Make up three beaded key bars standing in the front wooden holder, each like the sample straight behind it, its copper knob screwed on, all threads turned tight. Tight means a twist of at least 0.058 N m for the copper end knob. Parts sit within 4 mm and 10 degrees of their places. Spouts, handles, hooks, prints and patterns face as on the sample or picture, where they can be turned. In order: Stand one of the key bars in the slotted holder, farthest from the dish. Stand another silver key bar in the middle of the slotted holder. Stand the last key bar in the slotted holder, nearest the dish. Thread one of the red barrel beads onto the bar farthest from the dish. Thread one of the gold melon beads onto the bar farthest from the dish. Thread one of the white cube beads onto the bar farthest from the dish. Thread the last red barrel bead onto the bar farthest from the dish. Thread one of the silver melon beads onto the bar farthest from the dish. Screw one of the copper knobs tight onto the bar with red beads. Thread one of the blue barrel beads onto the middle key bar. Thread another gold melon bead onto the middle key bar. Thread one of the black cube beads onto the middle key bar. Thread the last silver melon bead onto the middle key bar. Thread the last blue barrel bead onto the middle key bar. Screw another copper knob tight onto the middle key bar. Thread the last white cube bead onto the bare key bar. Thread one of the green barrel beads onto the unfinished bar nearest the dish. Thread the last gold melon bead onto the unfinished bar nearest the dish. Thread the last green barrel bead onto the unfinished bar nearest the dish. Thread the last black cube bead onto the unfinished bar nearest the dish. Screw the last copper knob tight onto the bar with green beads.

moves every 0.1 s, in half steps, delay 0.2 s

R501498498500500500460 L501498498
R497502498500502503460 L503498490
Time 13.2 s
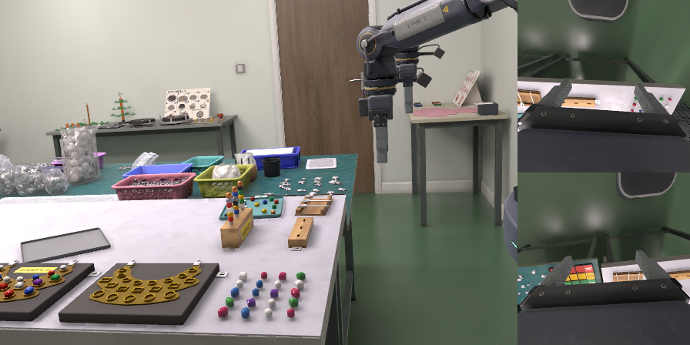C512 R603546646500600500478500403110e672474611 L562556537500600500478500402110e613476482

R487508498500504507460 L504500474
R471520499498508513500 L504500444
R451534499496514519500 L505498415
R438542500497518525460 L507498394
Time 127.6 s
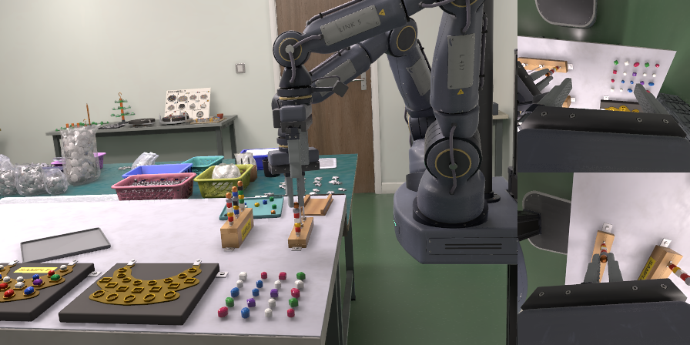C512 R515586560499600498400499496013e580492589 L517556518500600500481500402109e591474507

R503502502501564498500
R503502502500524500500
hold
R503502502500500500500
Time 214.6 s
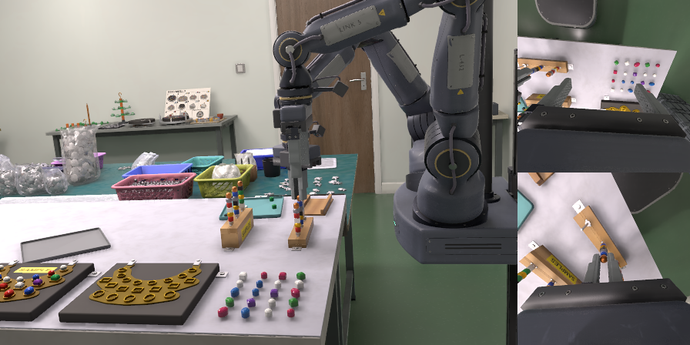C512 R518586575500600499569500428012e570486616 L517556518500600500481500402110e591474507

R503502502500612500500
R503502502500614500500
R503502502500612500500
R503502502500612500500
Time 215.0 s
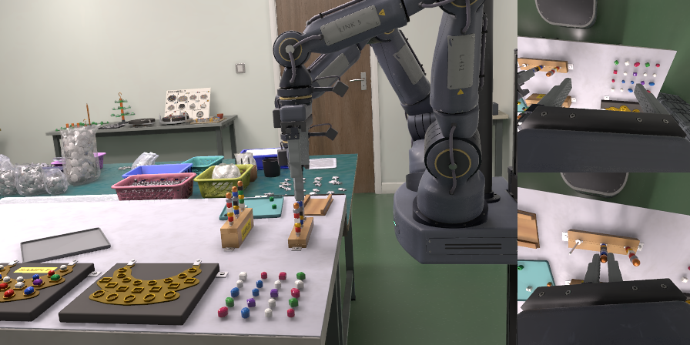C512 R518586575500600500493500400012e575485609 L517556518500600500481500402110e591474507

R503502502500612500500
R502502501501614498500
R502502501501612498500
R504502501500612500500e522514452
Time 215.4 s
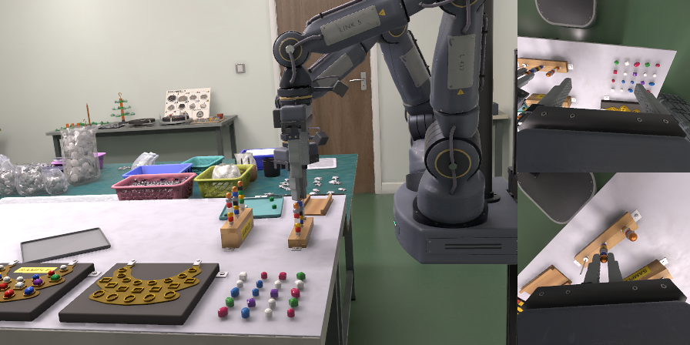C512 R518586575500600499422500438012e579486602 L517556518500600500481500402110e591474507

R503502502502614501500
R503502502502614501500
R503502502500606500500
R503502502500566500500
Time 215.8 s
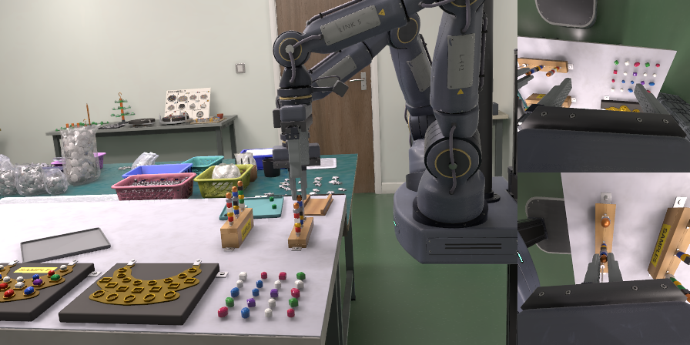C512 R518586575500600500401500516012e584488592 L517556518500600500481500402110e591474507

R502502501500524500500
R502502501500504500500
R503502502
hold
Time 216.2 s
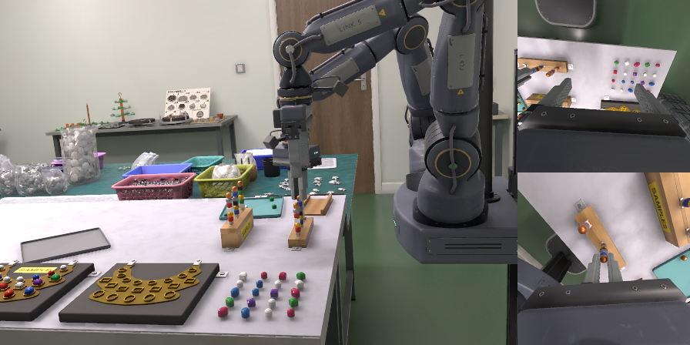C512 R518586575500600500421500562012e586491587 L517556518500600500481500402110e591474507

R503502502500498500510
R503502502500498500507
hold
hold
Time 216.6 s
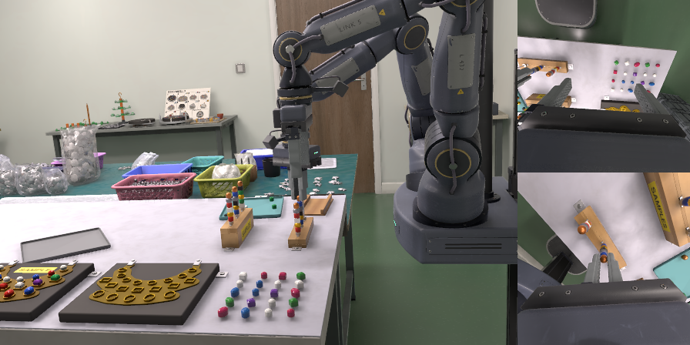C512 R518586575500600500422500563012e586491587 L517556518500600500481500402110e591474507

R502500501500490500500
R502500501500452500500
R502498501500412500500
R503498502500392500500
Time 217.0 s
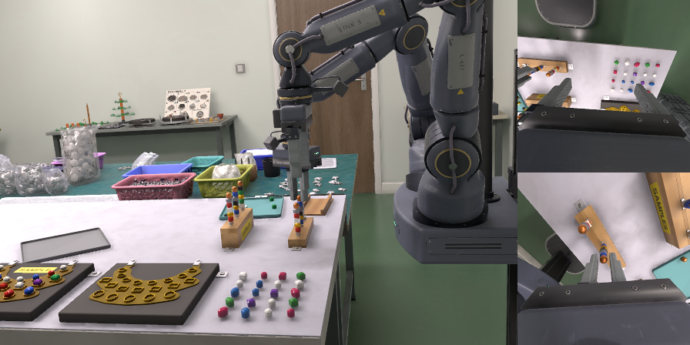C512 R518586575500600500418500557019e586491587 L517556518500600500481500402110e591474507

R504498501500386500500
R503498502500388500500
R502498501500388500500
R502498501500386500500
